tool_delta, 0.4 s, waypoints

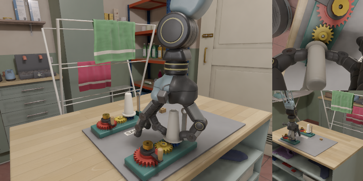R 95 248 426, -3 100 -1, -84 -2 54, 34, tips 0 -32 158, 30 95 176, 0 25 160, -30 95 177. Camera 1163, -1 26 97, 100 3 0

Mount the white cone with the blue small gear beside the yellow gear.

R500500496501501501512t500492502i500508496m500509500r500509495
